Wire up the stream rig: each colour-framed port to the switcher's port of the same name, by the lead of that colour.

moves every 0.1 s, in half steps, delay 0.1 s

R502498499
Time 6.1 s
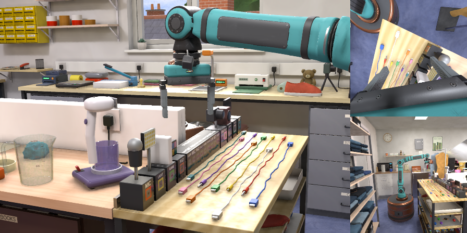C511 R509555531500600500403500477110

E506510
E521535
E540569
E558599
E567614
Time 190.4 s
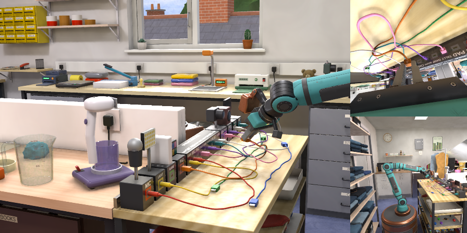C511 R560596631456571555422500438016

R391510421499444501500
R389518426499444501500
R394530445500452500500
R403542465500462500500
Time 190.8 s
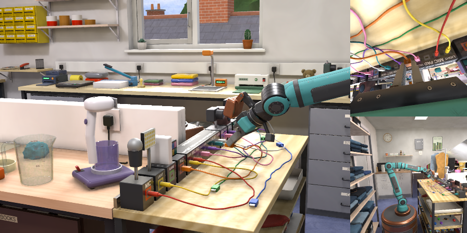C511 R544598619442571541443500418016

R420546487498474501500
R439542501498484501500
R460530504
R476520505501494502500
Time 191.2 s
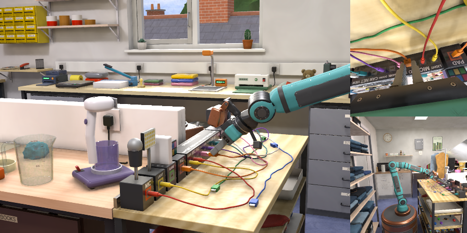C511 R530605615436571530458500409016

hold
hold
hold
hold
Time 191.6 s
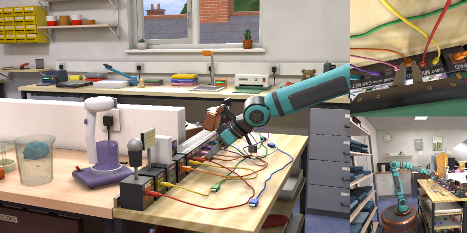C511 R527607615435571528460500408016

hold
R493494503
R486492504
R483490505
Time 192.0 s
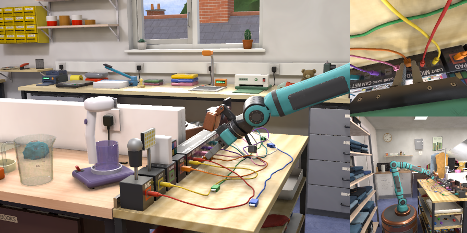C511 R527607616435571528460500408016

R485494505
R489496505
R489498505
R487498506
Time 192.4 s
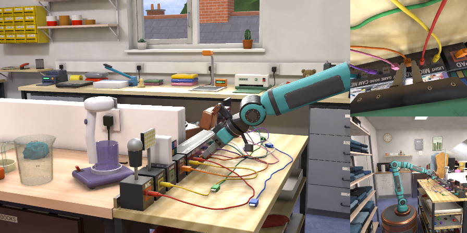C511 R524607616435571528460500408016

R483498507501500502500
R478498510502500504500
R474498511
R476498510
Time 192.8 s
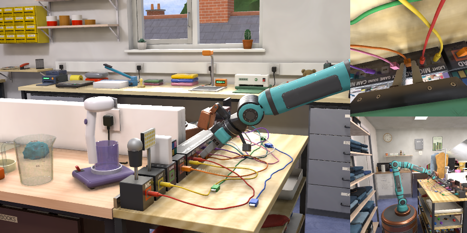C511 R522607617435571528460500408015

hold
R493498503
R502498499501500502500
R506498498
hold
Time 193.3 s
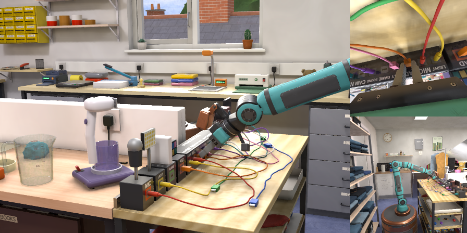C511 R522607618435571528460500408015

hold
hold
R504498498500500500510
R504498498500500500508
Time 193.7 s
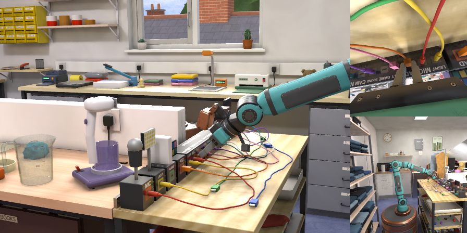C511 R522607618435570528460500408015

hold
hold
hold
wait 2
R509476496500498500500
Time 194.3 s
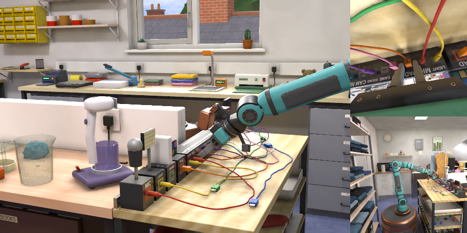C511 R522607617435570528460500408023

R518456490500494500500
R525442478500482500500
R528444464500470500524
R523458454498458501500
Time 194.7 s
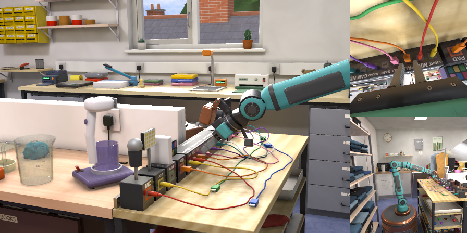C511 R524601616434570526464500407023

R515474448498452501500
R509484445498448501500
R506494445500446500500
R506498446500446500500
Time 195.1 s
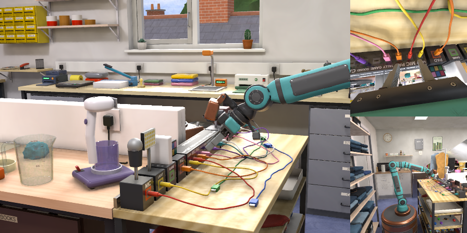C511 R527597608430571508488500401047

R507500445500444500500
R507500444500444500500
R507500444500444500500
R507500444500446502500
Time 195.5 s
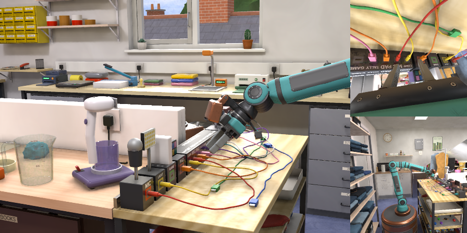C511 R527598600431571488517500401047

R507500446500446502500
R507498446499446502500
R507498445498446499500
R506500446498446499500
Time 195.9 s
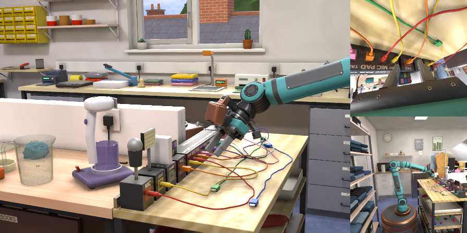C511 R528598592436571470543501410047

R508502446498444499500
R509504444500444500500
R509506443500444500500
R511512441500446500500
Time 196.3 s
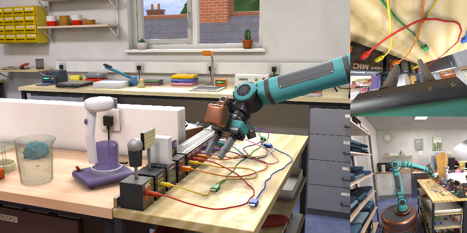C511 R529598584448571453567500426047

R511518438499446499500
R511526437499450499500
R509530440499456498500
R509530448500464500500
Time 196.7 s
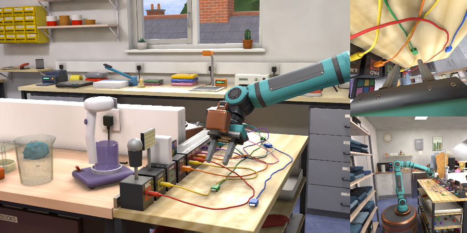C511 R530602574463571440585500447047

R508524458500472500500
R507516474
hold
hold
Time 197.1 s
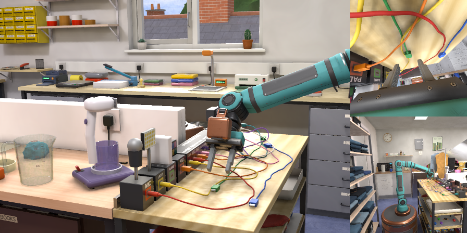C511 R531606568472571435592500460047

hold
hold
R498512490500500500480
R493524479
R490536472
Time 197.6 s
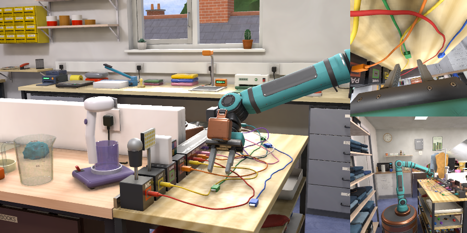C511 R531606568472571435592500461033

R489538470
R492536475
R496532480
R505522485
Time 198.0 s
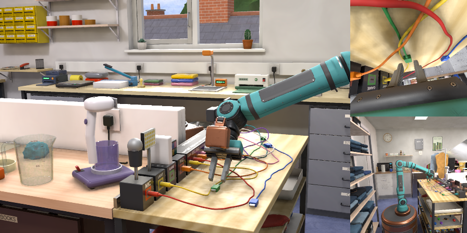C511 R529612563473571435592500461027

R512510488
R514502492
hold
hold
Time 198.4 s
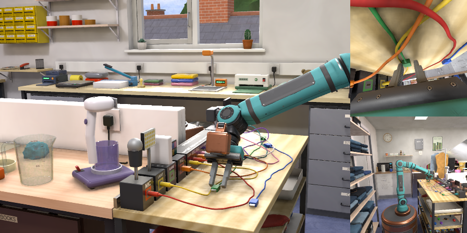C511 R530615561472571435592500461027

R502498499498500501493
R502498499
hold
R502500499500500500500
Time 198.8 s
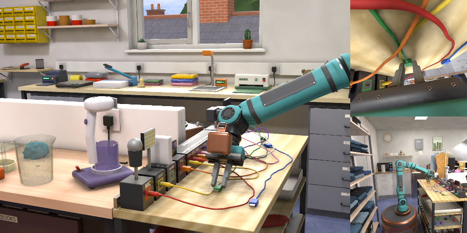C511 R530615561472571435592500461020

R502504499
R502504499500500500479
hold
hold
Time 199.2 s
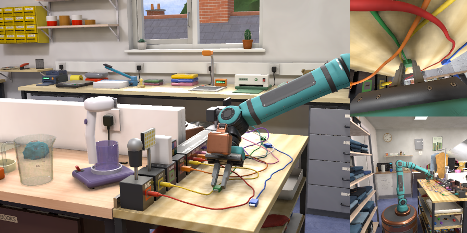C511 R530615561472571435592500461019

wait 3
R502492499502508499500
R501484497502516499500
R498468496500528500500
R498456495500538500500
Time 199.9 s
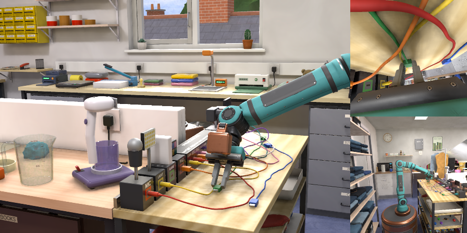C511 R530615561471571436591500458019

R497446495500546500500
R497444495501550502500
R495446496501552502500
R490452497500552503500
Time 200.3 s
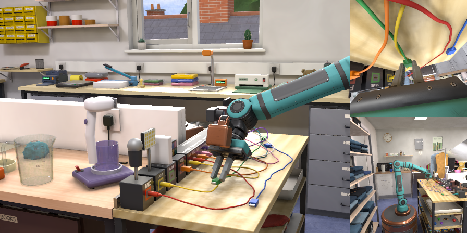C511 R529608560458571443580499440019

R486458499498552501500
R483466500500552500500
R480470501500552500500
R479476501502552501500
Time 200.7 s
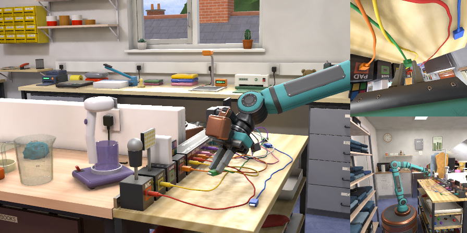C511 R527602560444571457561499421019

R476480503502552501500
R476484502501554503500
R474488503499554502500
R473490502499554502500
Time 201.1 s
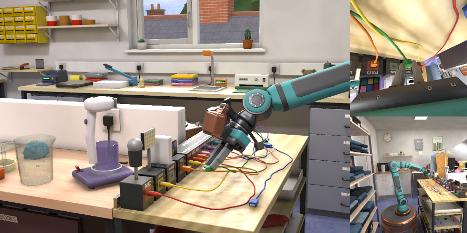C511 R524599561435571474537500407019

R474492502499552502500
R473494502500552500500
R473498504500552502500
R472500503500552502500
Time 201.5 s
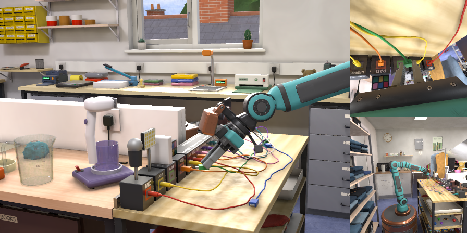C511 R520598561430571493510500401019

R470506505500554502500
R466512507500552502500
R459522510502548502500
R454532514502542502500
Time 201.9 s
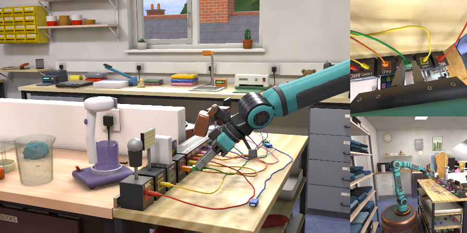C511 R515600562431571512483500401019

R454536515500532502500
R458536514500524500500
R470528511500516500500
R481518507500510500500
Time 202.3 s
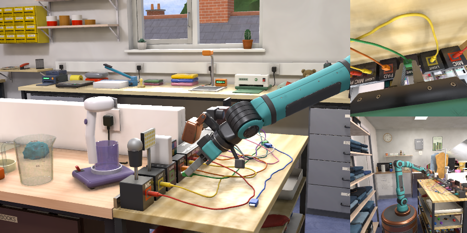C511 R508605564434571525464500407019

R491508504
hold
hold
hold
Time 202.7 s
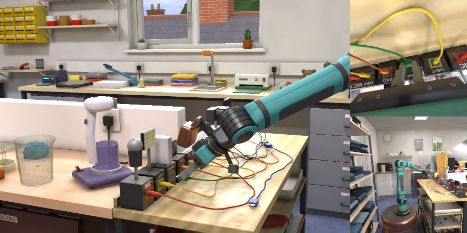C511 R505608565435571528460500408019

hold
R494494502
R488494507
R484494509
R486494508
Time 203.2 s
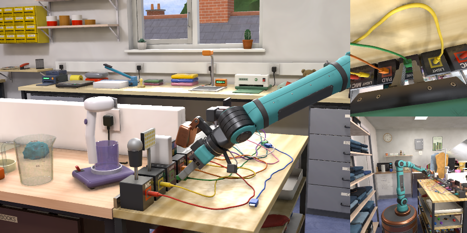C511 R504607565435571528460500408019

R489496505
R491496504
R489498505
R484498509501500502500
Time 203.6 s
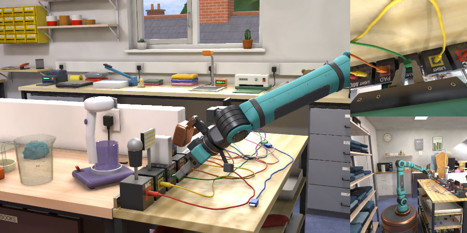C511 R502607566435571528460500408019

R479500511502500504500
R474500511
R476500510
hold
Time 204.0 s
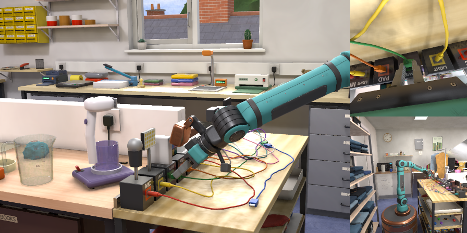C511 R500607567435571528460500408019

R493498503
R502498499500500500500
R504498498
hold
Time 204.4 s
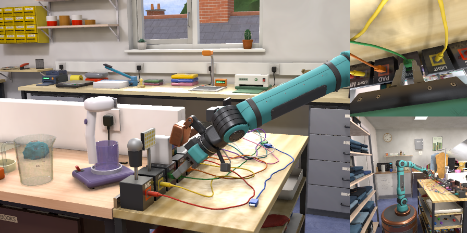C511 R500607567436571528460500408019

hold
hold
R503498501500500500510
R503498501500500500508
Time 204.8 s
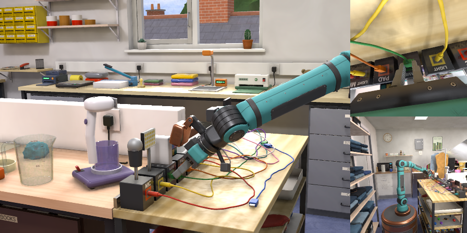C511 R500607567436571529460500408020

hold
hold
hold
hold
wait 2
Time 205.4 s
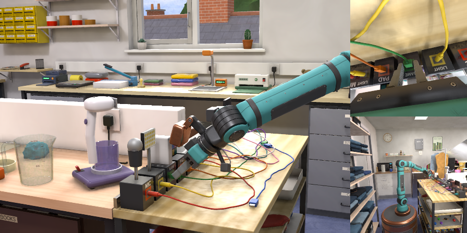C511 R500607567436571528460500408027

R504496500
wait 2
R511476495
R523456497498502501500
R542438517498512501500
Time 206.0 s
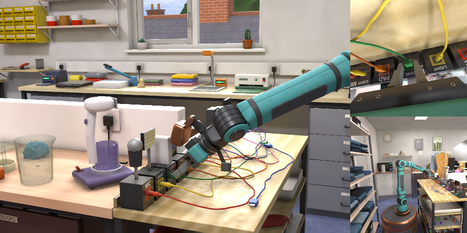C511 R501606567436571528460500408027

R564436546500524500521
R576452582500538500500
R585472610500546500500
R588488627501552502500
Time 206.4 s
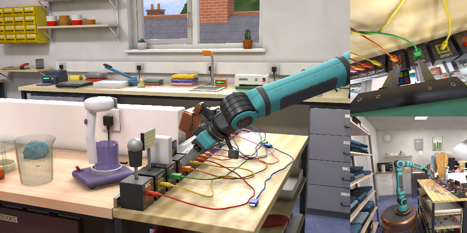C511 R509598574439571536449500414048

R590496635501554502500
R592498636503554500500
R592500637502554499500
R591500637501554499500
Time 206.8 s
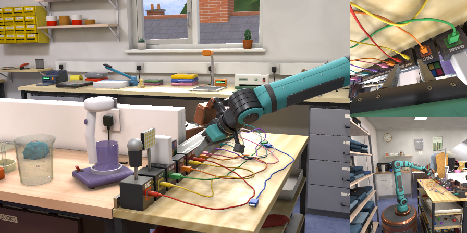C511 R522597594451571551428499431048

R591500635501556499500
R592502635501556498500
R592502636503556499500
R593500636502554501500
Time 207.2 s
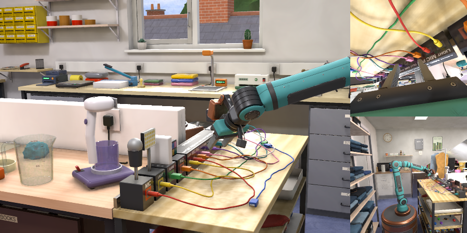C511 R536597614467571562411500454048

R593500635502554501500
R591500635500554500500
R591500636501556498500
R591500635500556498500
